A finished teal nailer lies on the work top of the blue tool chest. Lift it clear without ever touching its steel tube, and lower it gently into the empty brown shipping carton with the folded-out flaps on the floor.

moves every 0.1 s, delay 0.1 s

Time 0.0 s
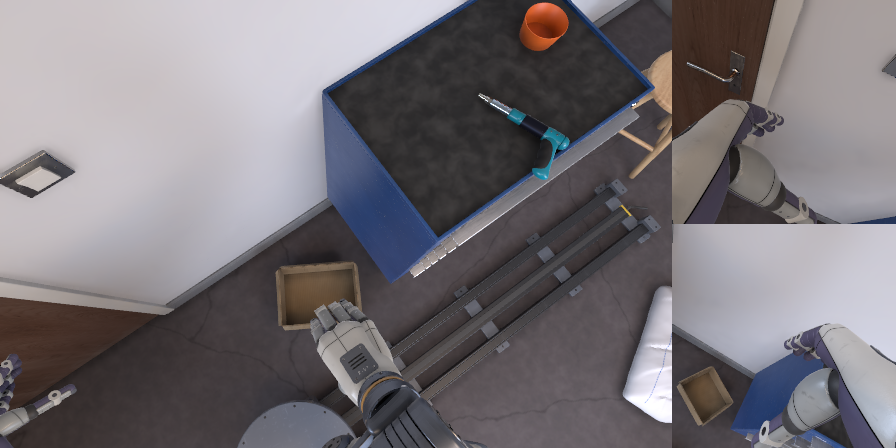C577 R506664238500600500443500582096t515488623i521606624m504606625r487607622l472604602e551686193 L383689228536561570592487464096t515512623i521394624m504394625r487393622l472396602e349714140

hold
B500498499
B500491497
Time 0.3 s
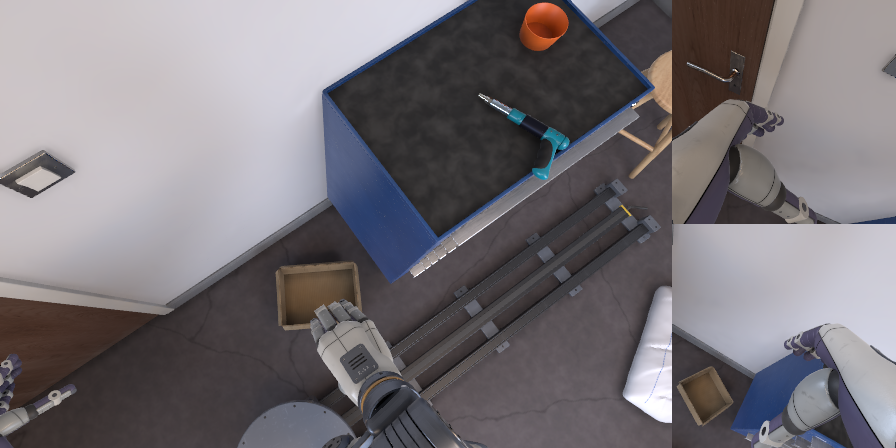C577 R506664238500600500443500582096t515488623i521606624m504606625r487607622l472604602e551686193 L383689228536561570592487464096t515512623i521394624m504394625r487393622l472396602e349714140

B500482494
B500472491
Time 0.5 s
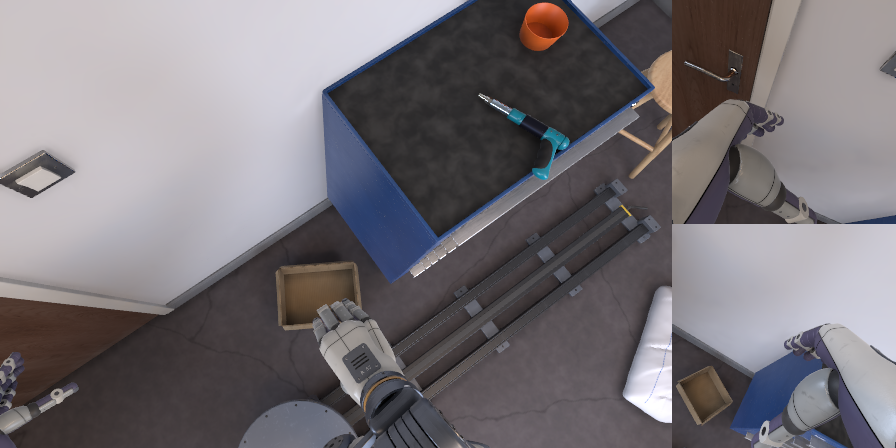C577 R507663239500600500443500582096t515488623i521606624m504606625r487607622l472604602e552686194 L384689229537561570592487463096t515512623i521394624m504394625r487393622l472396602e350714141

B501463488
B501455485
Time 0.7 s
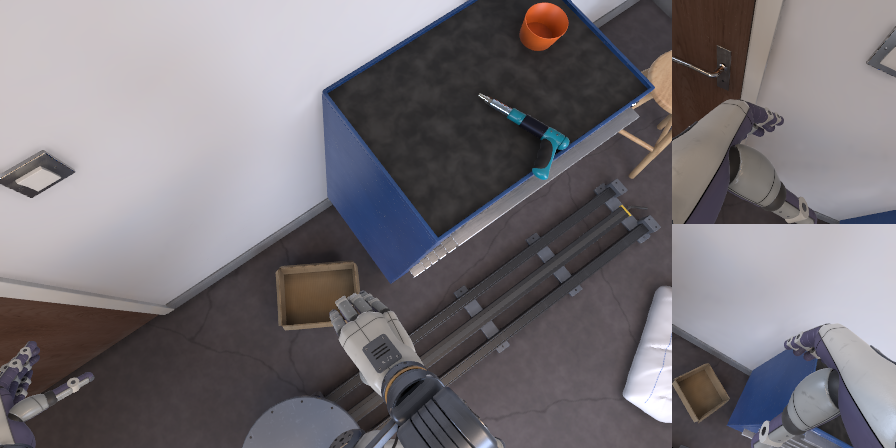C577 R515663242500600500445500583096t515488623i521606624m504606625r487607622l472604602e557686196 L391689234538561570592487462096t515512623i521394624m504394625r487393622l472396602e354714146

B501449483
B502443481
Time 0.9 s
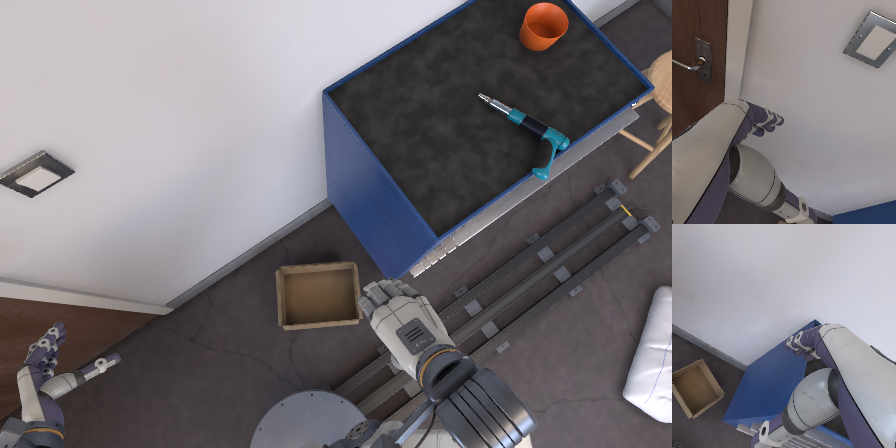C577 R526664247500600500447500585096t515488623i521606624m504606625r487607622l472604602e566686200 L402689243539561569591487460096t515512623i521394624m504394625r487393622l472396602e362714154

B504438480
B505435478
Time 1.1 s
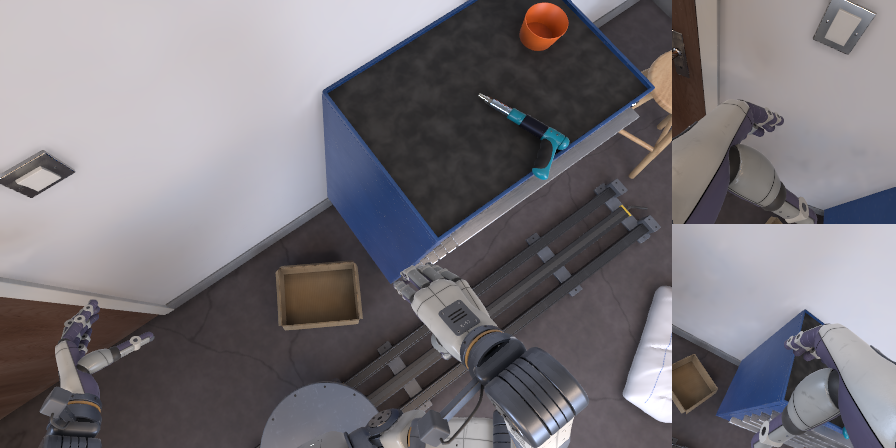C577 R539663253500600500449500586096t515488623i521606624m504606625r487607622l472604602e578686204 L416689252541561567589487457096t515512623i521394624m504394625r487393622l472396602e373714164

B505432477
B507430477
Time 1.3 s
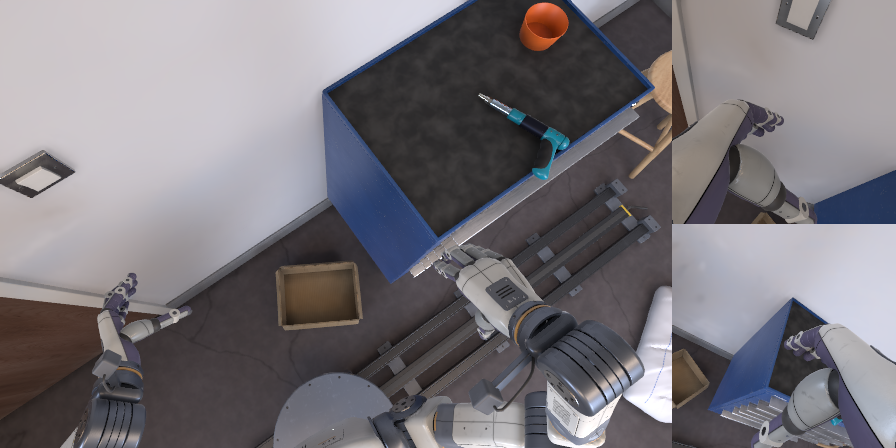C577 R555664260500600500452500588096t515488623i521606624m504606625r487607622l472604602e591686210 L431689264543562566588487454096t515512623i521394624m504394625r487393622l472396602e385714176

B509430477
B509432477
